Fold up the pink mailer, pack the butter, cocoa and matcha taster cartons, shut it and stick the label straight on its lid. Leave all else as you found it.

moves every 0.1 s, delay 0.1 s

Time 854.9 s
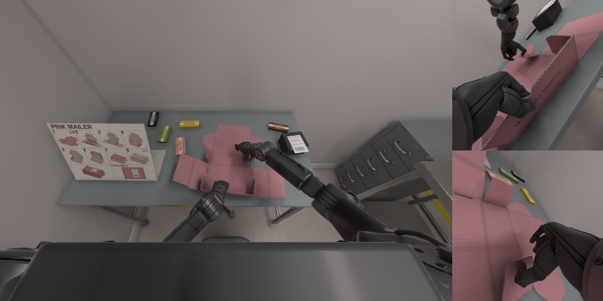C556 R521666358492599511441487580029t513511591i513567591m505537562r492534556l482533550e578607276 L497669307501599512466512407000t513468604i517458606m503460602r490463600l476460592e433622229 E500556

R541468468505516503500
R544475462506518503500
R544482458507518503500
R544486456508517503500 L499503500
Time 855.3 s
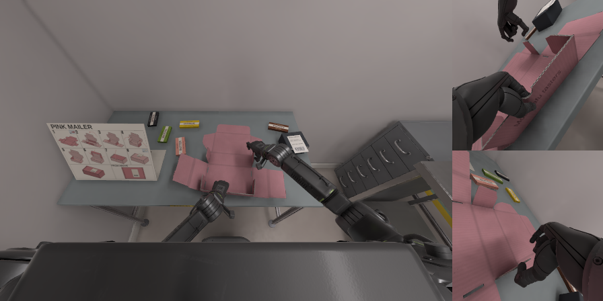C556 R536653348491598519458479588029t513511591i513567591m505537562r492534556l482533550e593608256 L497669307500599512466512407000t513468604i517458606m503460602r490463600l476460592e433622230 E500556

R544490454508516503500 L499499500499498500500
R543493453509514503500 L498493501498497500500
R543495452509513502500 L499485502497495500500
R542497451510513502500 L499477502496494500500e503501509
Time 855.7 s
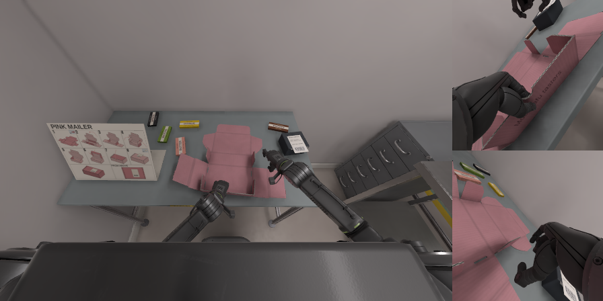C556 R548650335491596528473471592029t513511591i513567591m505537562r492534556l482533550e599607238 L497668307500599511467511406000t513468604i517457606m503460603r490462600l476460592e433622229 E500556

R540504451509512501500 L500475501495493500500e500501515
R536513453508511501500 L499476501495494501500e501501515
R527525461506507500500 L499480501496494500500e504501510
R517533470504505500500 L499484501497496500500t502475488r501503499
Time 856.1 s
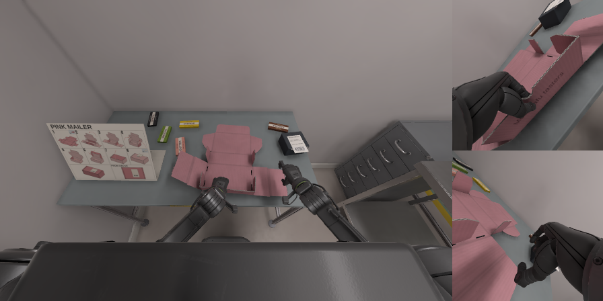C556 R563652318494592540488460591029t513511591i513567591m505537562r492534556l482533550e596604210 L497660308499600506475505403000t513468604i517458605m503459603r489461601l476460592e434623233 E500556

R509535479 L499490501498497500500
R504531486
R501520491
R500510495
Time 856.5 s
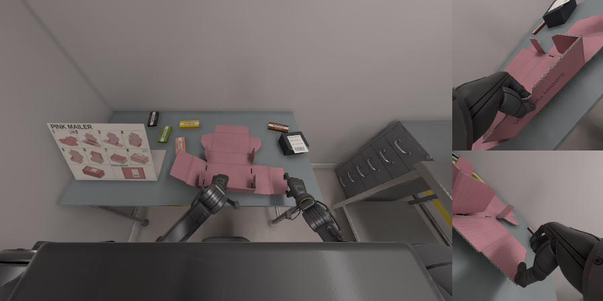C556 R566663311495590542490457590029t513511591i513567591m505537562r492534556l482533550e588606205 L497657308499600503478503403000t512469604i517458605m503459603r489461601l476460592e435623234 E500556

hold
Lm501506497r501504498
hold
hold
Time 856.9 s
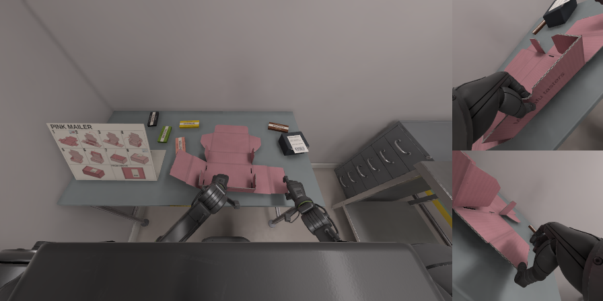C556 R566664310495590542490457590029t513511591i513567591m505537562r492534556l482533550e588606204 L497657308499600503478503403000t512469604i517458605m504459603r489461601l476460592e436623234 E500556

hold
hold
R500500500
R500500501
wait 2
Lm500507496r502505498
